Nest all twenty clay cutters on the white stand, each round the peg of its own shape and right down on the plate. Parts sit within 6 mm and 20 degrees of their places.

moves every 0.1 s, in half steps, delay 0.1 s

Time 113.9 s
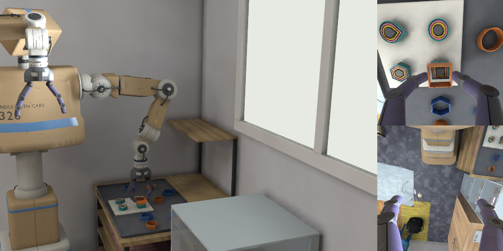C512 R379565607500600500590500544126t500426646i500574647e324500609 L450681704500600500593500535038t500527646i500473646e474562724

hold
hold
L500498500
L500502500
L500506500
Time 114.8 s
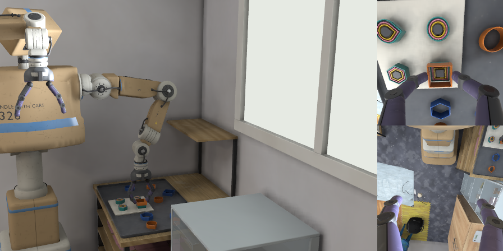C512 R379565607500600500590500544126t500426646i500574647e324500608 L451683704500600500594500535038t500527646i500473646e474564724

L498506502500498498500
L498506502
L498506502500500500500
L498504500
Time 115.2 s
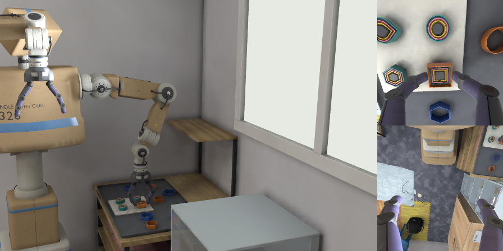C512 R379565607500600500590500544126t500426646i500574647e324500608 L451685704500600500593500536038t500527646i500473646e474566724

hold
hold
hold
Lt500495499i500507499
Lt500499500i500501500
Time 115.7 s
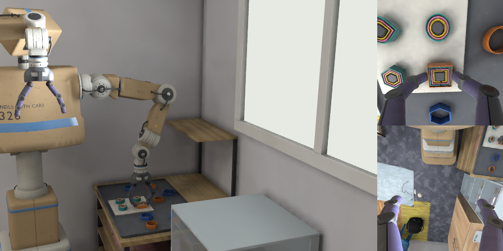C512 R379565607500600500590500544126t500426646i500574647e324500608 L451686703500600500593500536038t500527646i500473646e473567724

Lt500502500i500498500
Lt500504500i500496500
L498496502t500511500i500490500
L498492502i500490500
L498480502i500493500
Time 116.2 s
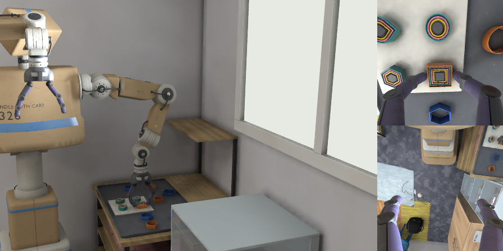C512 R379565607500600500590500544126t500426646i500574647e324500608 L451686703500600500593500536047t500532646i500469647e473567724

L498468502t500502500
L506462511
L517464526
L536476551500502500500
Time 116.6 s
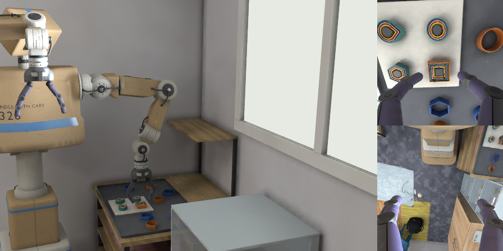C512 R379565607500600500590500544126t500426646i500574647e324500608 L452680704500600500593500536060t500539646i500462647e474561724

L555488569
L560498576500502500500
L553508568498502500500
L536520551498502500500
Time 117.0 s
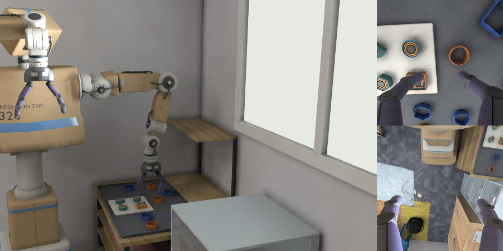C512 R379565607500600500590500544126t500426646i500574647e324500608 L462678718500600500594500535060t500539646i500462647e475552724

L522526531
L509516514
hold
hold
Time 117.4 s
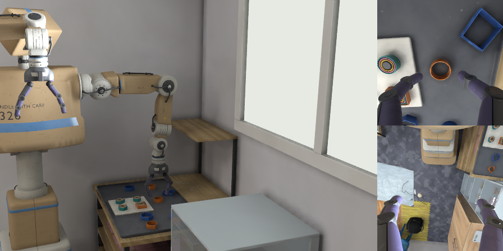C512 R379565607500600500590500544126t500426646i500574647e324500608 L468682725500600499594501534060t500539646i500462647e474556725

hold
L498512500t500495500i500505500
L498526500502502498500
L496524499t500495500i500505500
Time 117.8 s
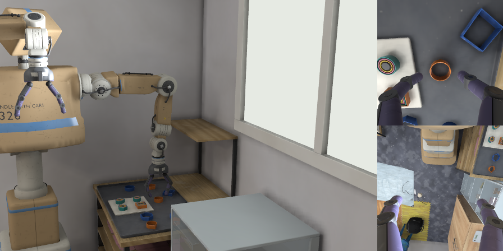C512 R379565607500600500590500544126t500426646i500574647e324500608 L468684725500600500594500534059t500538646i500462647e474557725

L498516500t500495500i500505500
Lt500495500i500505500
L498500500t500495500i500505500
Lt500495500i500505500
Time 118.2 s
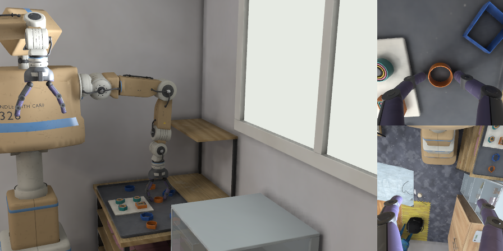C512 R379565607500600500590500544126t500426646i500574647e324500608 L468688725500600501594499533046t500531646i500468647e474561726

Lt500495500i500505500
Lt500499500i500502500
L498494502t500496499i500507498
L498478502t500493498i500512497
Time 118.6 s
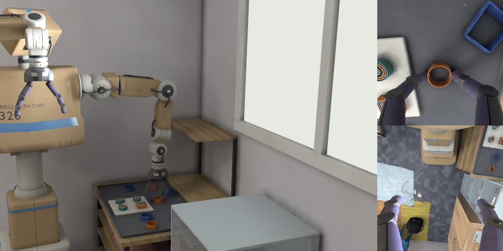C512 R379565607500600500590500544126t500426646i500574647e324500608 L468688725501600501594499533041t500528647i500471647e474561725

L496462501t500491497i500514496
L484454499t500491497
L468452497t500490497i500514496
L442466492
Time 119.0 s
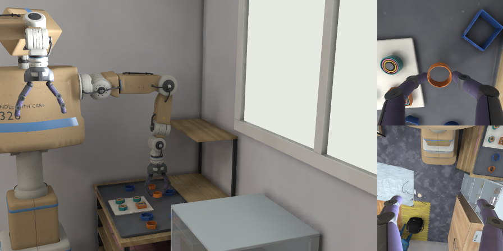C512 R379565607500600500590500544126t500426646i500574647e324500608 L466680725501600501594499533038t500527646i500472646e474555724

L419484489
L415498488
L420504489
L442512494
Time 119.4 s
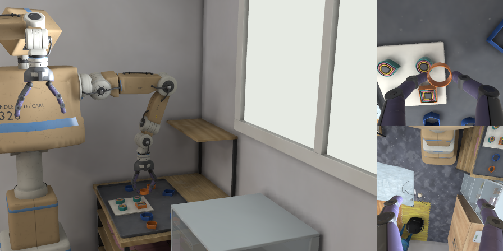C512 R379565607500600500590500544126t500426646i500574647e324500608 L450678722501600501594499533038t500527646i500472646e474555725

L464516497
L482510498
hold
hold
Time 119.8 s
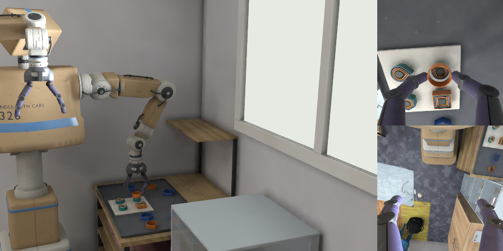C512 R379565607500600500590500544126t500426646i500574647e324500608 L444681721501600501594499533038t500527646i500472646e473562727

hold
L498498500
L500502500
L500506500500500502500
L500508500
L498506500
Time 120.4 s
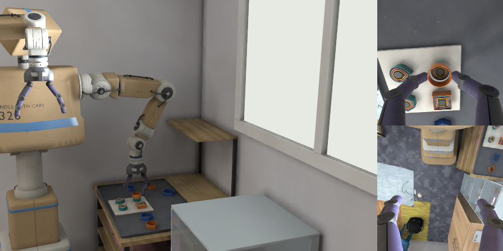C512 R379565607500600500590500544126t500426646i500574647e324500608 L444682721500600501594500533038t500527646i500472646e473562727

L498506500
L498508502
L498508502
L498508500
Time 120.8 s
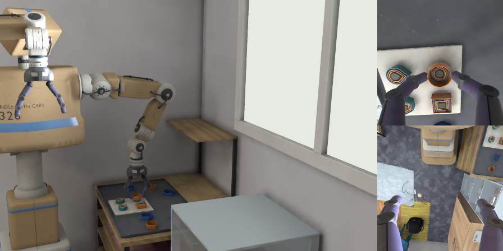C512 R379565607500600500590500544126t500426646i500574647e324500608 L444684721500600501594500533038t500527646i500472646e473564727

L498508500
L498506502
hold
hold
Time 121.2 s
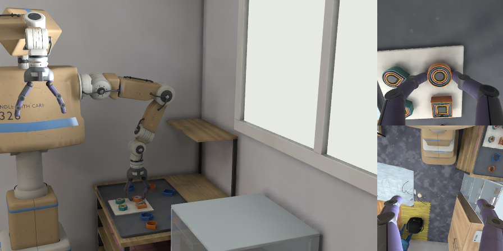C512 R379565607500600500590500544126t500426646i500574647e324500608 L444686721500600501594500533038t500527646i500472646e472566727

hold
Lt500495499i500507498
L498496502500498500500t500500499i500501500
Lt500502500i500498500
Lt500504500i500496500
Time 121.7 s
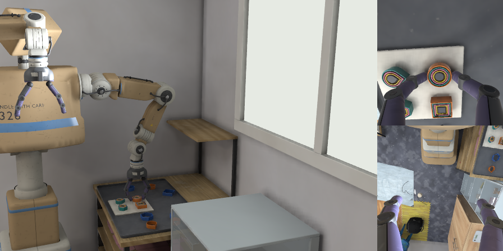C512 R379565607500600500590500544126t500426646i500574647e324500608 L444686721500600501594500534040t500528646i500471647e472566727

Lt500510500i500490500
L498492500t500510500
L498478500
L497466504500502498500i500498500
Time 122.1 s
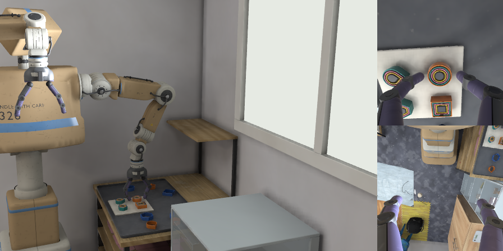C512 R379565607500600500590500544126t500426646i500574647e324500608 L444685721499600501594500534058t500537646i500463647e472566727

L501460515500504498500
L506460530498508500500
L512470560498514500500
L519480584498518500500
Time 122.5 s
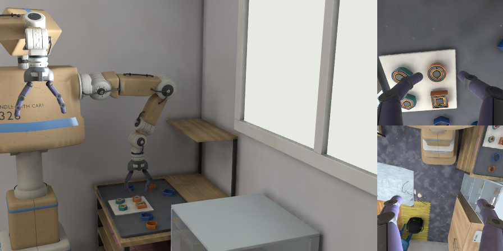C512 R379565607500600500590500544126t500426646i500574647e324500608 L445677726500600500595500530061t500539646i500462647e474558726

L523486595498520500500
L523492597500522500500
L523498597500522500500
L521504596500522498500
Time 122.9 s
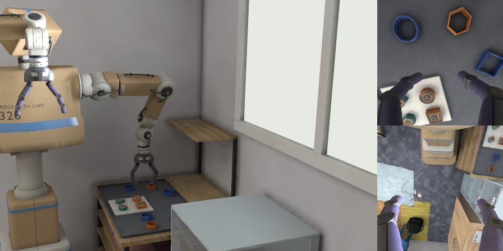C512 R379565607500600500590500544126t500426646i500574647e324500608 L451676746500600500599500514061t500539646i500462647e473557727

L518512588498520498500
L518520577498516498500
L512524558500512498500
L505524536502508498500
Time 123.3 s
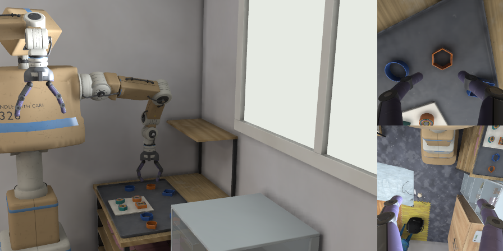C512 R379565607500600500590500544126t500426646i500574647e324500608 L455679765500600499600500500061t500539646i500462647e469565733

L501514516e491524504
hold
hold
L498498500
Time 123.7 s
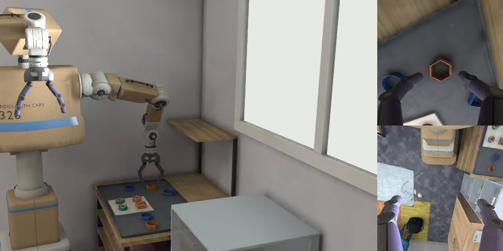C512 R379565607500600500590500544126t500426646i500574647e324500608 L456682768500600500600500498061t500539646i500462647e467570734

hold
L498500500t500495500i500505500
L498512502500502500500
L498524502t500495500i500505500
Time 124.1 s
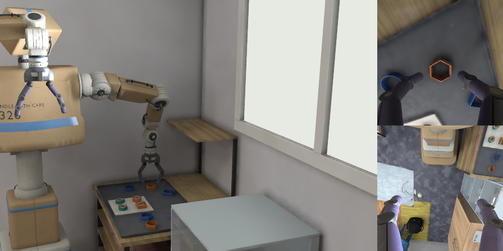C512 R379565607500600500590500544126t500426646i500574647e324500608 L456683768500600500600500498057t500537646i500464647e467570734

L498524500t500496500i500505500
L498516500t500496500i500505500
Lt500496500i500505500
L498500500t500496500i500505500
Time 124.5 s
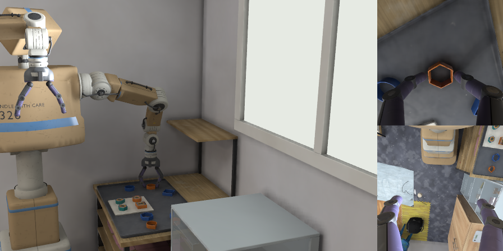C512 R379565607500600500590500544126t500426646i500574647e324500608 L456688768500600500600500497046t500532646i500469647e465574735

Lt500496500i500505500
Lt500496500i500505500
Lt500499500i500503499
L498494502t500496499i500508498
L498478502t500493498i500513496
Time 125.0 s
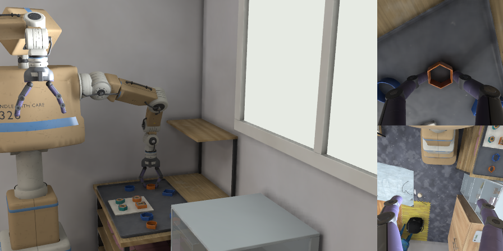C512 R379565607500600500590500544126t500426646i500574647e324500608 L456688767500600500600500497040t500529646i500473647e465574735

L496462499t500491497i500513496
L491454486500498500500t500490498i500513497
L486454468500494500500i500513497
L478466438498490500500t500491498
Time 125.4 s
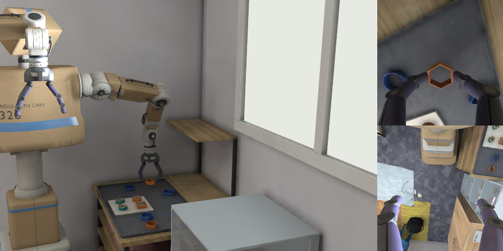C512 R379565607500600500590500544126t500426646i500574647e324500608 L455680766500600501600500498038t500528646i500474646e468569734

L468478409498486500500
L462484400500484502500
L461488396500484502500
L462492398498484500500
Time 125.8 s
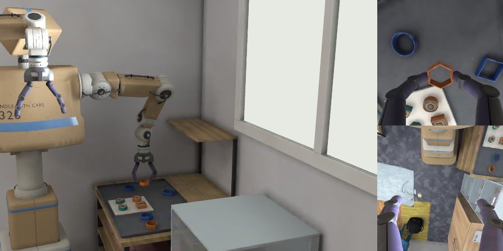C512 R379565607500600500590500544126t500426646i500574647e324500608 L448676746500600501600500509038t500528646i500474647e472560729

L464494400498484500500
L462496400500484502500
L462500398500484502500
L464504400500484500500
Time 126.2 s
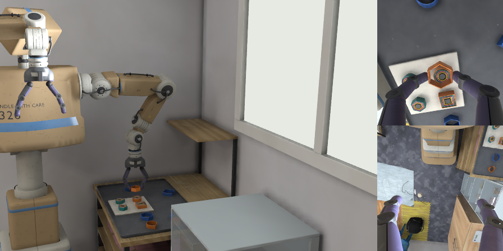C512 R379565607500600500590500544126t500426646i500574647e324500608 L441676724500600500598500521038t500528646i500474647e473558727

L462508400500484500500
L464510409500486502500
L469512416500486500500
L476514438500490500500
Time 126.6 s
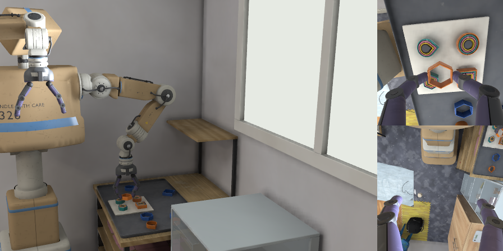C512 R379565607500600500590500544126t500426646i500574647e324500608 L434678703500600500595500532038t500528646i500474647e473567725

L485514462500494500500
L493508486
L495502497
hold
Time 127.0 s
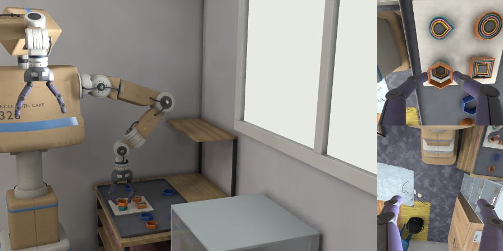C512 R379565607500600500590500544126t500426646i500574647e324500608 L431681696500600500593500536038t500528646i500474647e472576722

hold
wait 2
L497498504
hold
hold
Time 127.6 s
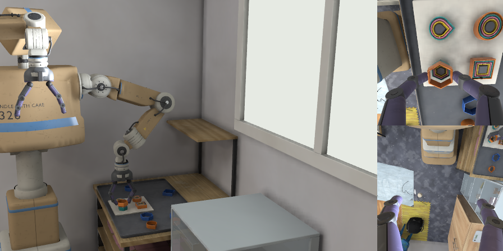C512 R379565607500600500590500544126t500426646i500574647e324500608 L431681696500600500593500536038t500528646i500474647e472576722

hold
L500500502
L500502502
L500504502
L498506502
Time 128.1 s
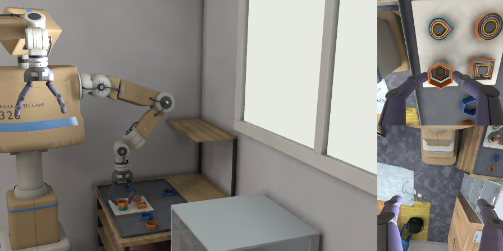C512 R379565607500600500590500544126t500426646i500574647e324500608 L431681696500600500593500536038t500528646i500474647e472576722

L498508500
L498508500
L498508502
L496508501
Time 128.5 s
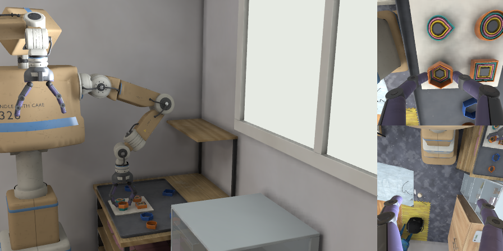C512 R379565607500600500590500544126t500426646i500574647e324500608 L432683696500600500593500536038t500528646i500474647e471578722

L496508501
L498508502
L498504502
hold
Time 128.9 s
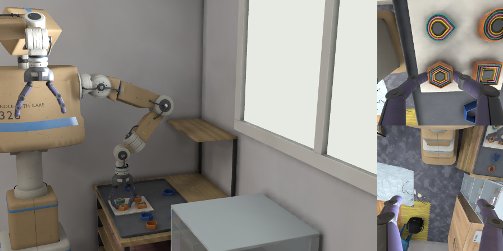C512 R379565607500600500590500544126t500426646i500574647e324500608 L432686696500600500593500536038t500528646i500474647e471579722

hold
Lt500493498i500510497
Lt500498499i500504499
Lt500501500i500499500
Lt500503500i500497500
Lt500505500i500495500
L498492500t500511500i500488500
L498480500t500508500i500490500
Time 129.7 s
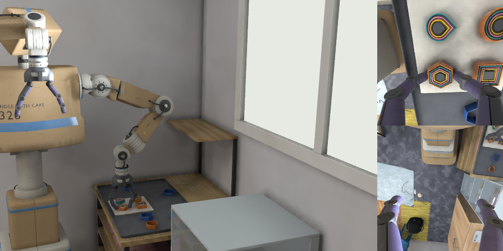C512 R379565607500600500590500544126t500426646i500574647e324500608 L431686696500600500593500536044t500531646i500471647e471579722

L500466498i500493500
L508460489i500498500
L519462475
L540472453500502500500
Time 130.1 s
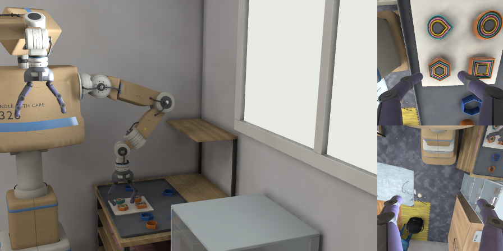C512 R379565607500600500590500544126t500426646i500574647e324500608 L432680695500600500593500536061t500539646i500462647e472575722

L559480433
L569486425
L569492423
L567498422
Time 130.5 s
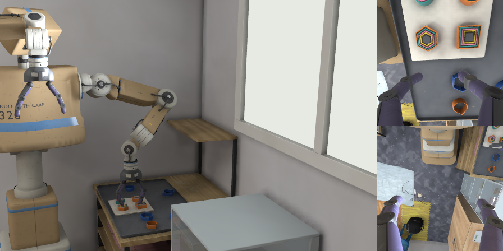C512 R379565607500600500590500544126t500426646i500574647e324500608 L444676682500600499594501535061t500539646i500462647e475574717

L565504424502502498500
L565512426e504528450
L557518434
L539522453
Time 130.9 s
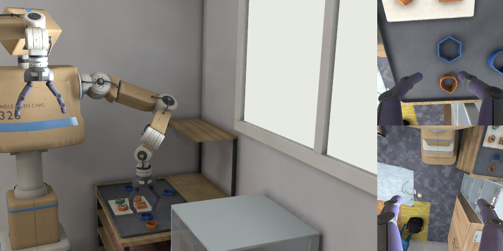C512 R379565607500600500590500544126t500426646i500574647e324500608 L460678665500600500594500534061t500539646i500462647e476579708

L522524472
L509514488
L500502498
hold
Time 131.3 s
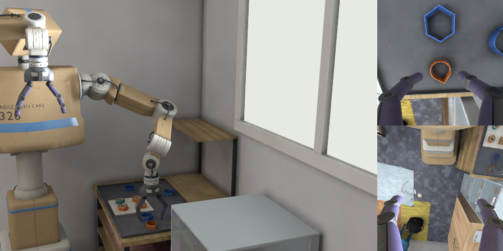C512 R379565607500600500590500544126t500426646i500574647e324500609 L466683658500600501594500534061t500539646i500462647e475583702

hold
L497512504498500500500t500495500i500505500
L495524503498502500500
L495522503t500495500i500505500
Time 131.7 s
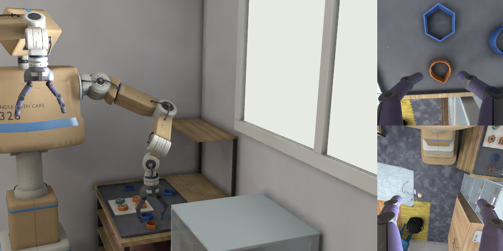C512 R379565607500600500590500544126t500426646i500574647e324500609 L466684658500600500594500534059t500538646i500462647e475584702

L496516501t500495500i500505500
L498508502t500495500i500505500
Lt500495500i500505500
Lt500495500i500505500
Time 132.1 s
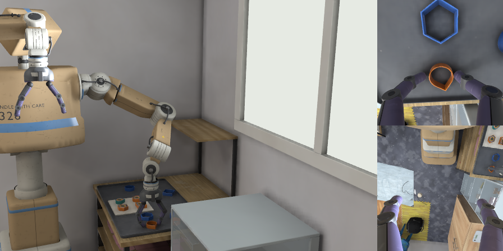C512 R379565607500600500590500544126t500426646i500574647e324500609 L466688658500600500594500533048t500532646i500468647e474586702

Lt500495500i500505500
Lt500500501i500501500
L498494500t500497499i500506498
L498478500t500494498i500511497
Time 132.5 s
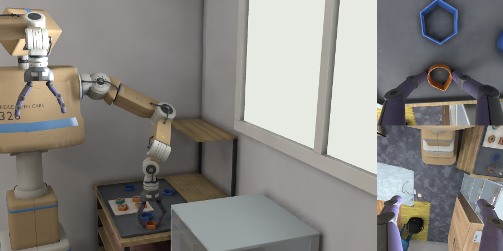C512 R379565607500600500590500544126t500426646i500574647e324500609 L466688658500600500594500533040t500528646i500471647e474586702

L495462503500498500500t500491497i500514496
L489454512500492500500
L480454526500482500500t500491498
L461464549500466500500i500513497
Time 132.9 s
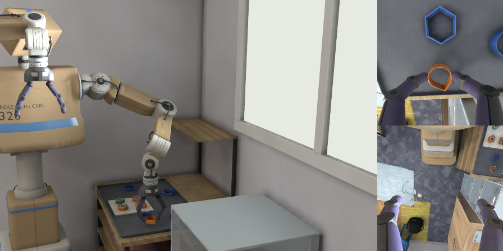C512 R379565607500600500590500544126t500426646i500574647e324500609 L465682659501600499593500536038t500527646i500473646e475583704

L446478570500454500500
L440484579500446500500
L440488581500444502500
L440492579500446502500
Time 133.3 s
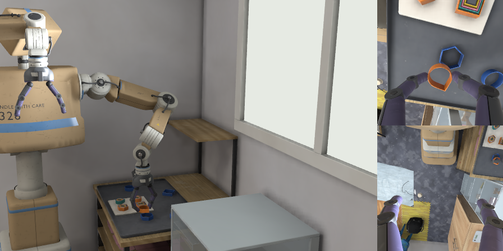C512 R379565607500600500590500544126t500426646i500574647e324500609 L455676673501600499577499563038t500527646i500473646e476576713

L440494579500446502500
L438496579500444502500
L438500579500446500500
L439504577500446500500
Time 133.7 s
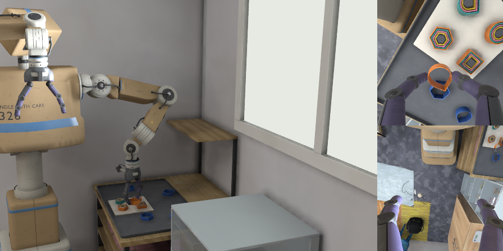C512 R379565607500600500590500544126t500426646i500574647e324500609 L442676690501600500545500590038t500527646i500473646e474570721

L441508577500446502500
L446510572498450502500
L454512564498456500500
L465514550498466498500
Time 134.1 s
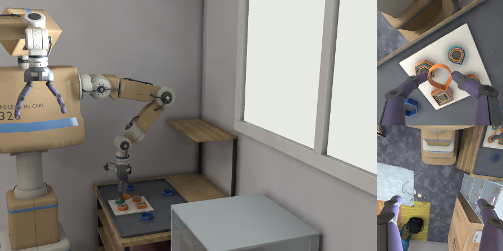C512 R379565607500600500590500544126t500426646i500574647e324500609 L430678707500600501506499600038t500527646i500473646e472570726

L477514530498480498500
L487508512
L495502503498498500500
hold
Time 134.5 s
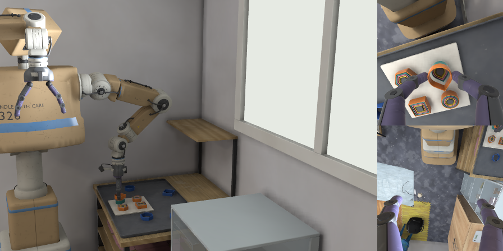C512 R379565607500600500590500544126t500426646i500574647e324500609 L425681714500600501489500599038t500527646i500473646e469575730

L498496500
hold
L498502502500506500500
L497506504500510500500
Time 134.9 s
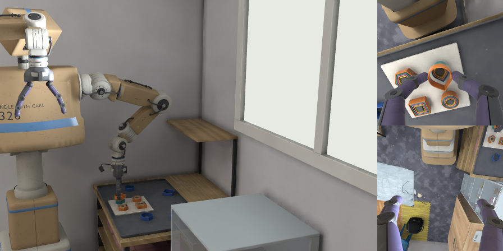C512 R379565607500600500590500544126t500426646i500574647e324500609 L425681714500600500489500599038t500527646i500473646e469575730

L498506502
L498506502
L498508502
L496508499
